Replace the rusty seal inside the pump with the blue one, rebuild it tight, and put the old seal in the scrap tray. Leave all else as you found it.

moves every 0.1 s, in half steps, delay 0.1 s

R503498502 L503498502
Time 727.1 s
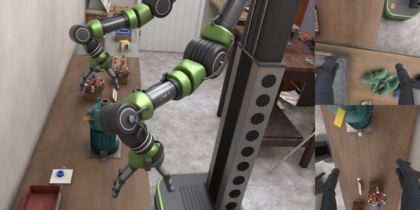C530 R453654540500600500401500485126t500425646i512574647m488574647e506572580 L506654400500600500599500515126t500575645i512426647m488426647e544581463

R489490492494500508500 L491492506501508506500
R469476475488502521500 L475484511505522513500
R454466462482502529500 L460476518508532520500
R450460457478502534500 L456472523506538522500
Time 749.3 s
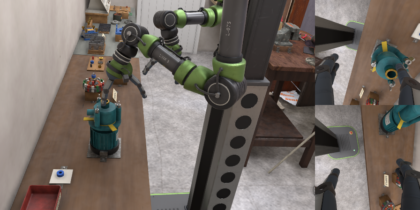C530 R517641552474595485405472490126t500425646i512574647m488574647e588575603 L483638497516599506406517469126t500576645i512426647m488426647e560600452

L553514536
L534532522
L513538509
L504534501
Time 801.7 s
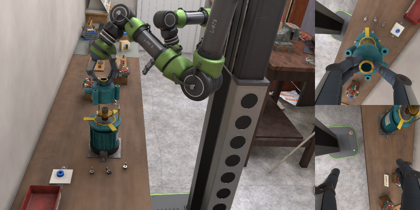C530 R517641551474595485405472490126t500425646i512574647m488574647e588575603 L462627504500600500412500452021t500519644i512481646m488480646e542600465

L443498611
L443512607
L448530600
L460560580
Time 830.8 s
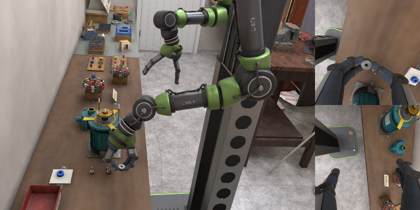C530 R517641552474595485405472490126t500425646i512574647m488574647e588575603 L486684452500600500407500463015t500516645i512484646m488484647e583595461

L500568500
L500544500
L500526500
Lt500492497i500506498m500510496
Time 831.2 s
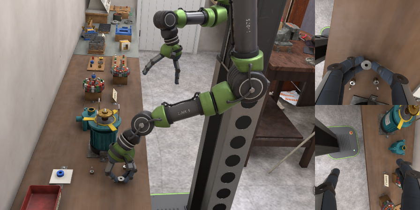C530 R517641552474595485405472490126t500425646i512574647m488574647e588575603 L486696452500600500407500464015t500516645i512484646m488484647e577597461

Lm500509497
Lt500490497i500507498m500510497
Lt500489496i500508497m500511496
Lt500487495i500509497m500512496
Lt500490497i500507498m500509497
Lt500497499i500502499m500503499
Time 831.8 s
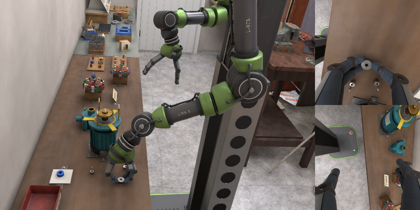C530 R517641552473595485405472490126t500425646i512574647m488574647e588575603 L486697452500600500407500464015t500516645i512484646m488484647e577597461

Lt500501500i500499500m500499500
L500500500t500502500i500498500m500498500
L501498498t500503500i500497500m500497500
L501486498t500504500i500496500m500496500
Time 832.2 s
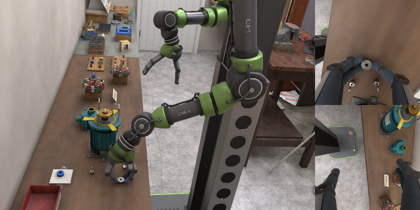C530 R517641552474595485405472490126t500425646i512574647m488574647e588575603 L486697452500600500407500464019t500518645i512482646m488482647e577597461

L500472500t500514500i500488500m500486500
L500450500500498500500t500520500i500480500m500480500
L500432500500496500500t500523500i500477500m500477500
L500410500500494500500i500484500
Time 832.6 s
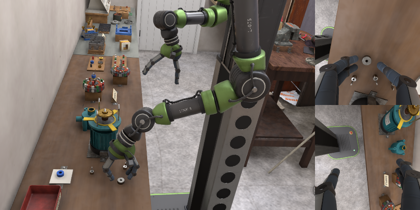C530 R517641552474595485405472490126t500425646i512574647m488574647e588575603 L486691452500600500407500463051t500534646i512467646m488467647e579596461

L500394500500492500500t500508500
L500382500500490500500
L500380500501490498500m500499500
L498380503501490498500
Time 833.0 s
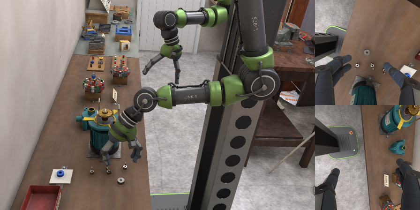C530 R517641552474595485405472490126t500425646i512574647m488574647e588575603 L486671452499600500409499458074t500546646i512455646m488455647e585594460

L496382509498490499500
L486390527498488499500
L477402550500486500500
L464428575501486498500
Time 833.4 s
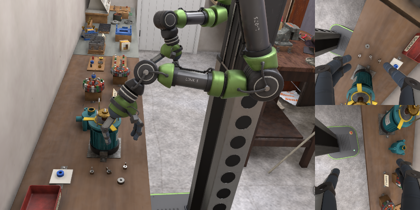C530 R517641552473595485405472490126t500425646i512574647m488574647e588575603 L485650455500600500412500452074t500546646i512455646m488455647e587593458

L457452592501488498500
L450476604500488500500
L449490609500490500500
L448498610500490500500
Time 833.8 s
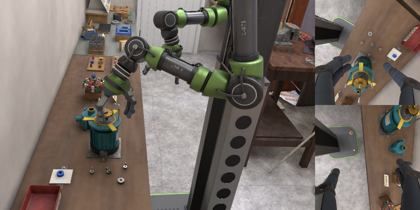C530 R517641551474595485405472490126t500425646i512574647m488574647e588575603 L477642471500600500417499445074t500546646i512455646m488455647e574597451

L448500610501490498500
L449504609501490498500
L455510601501490498500
L470528567
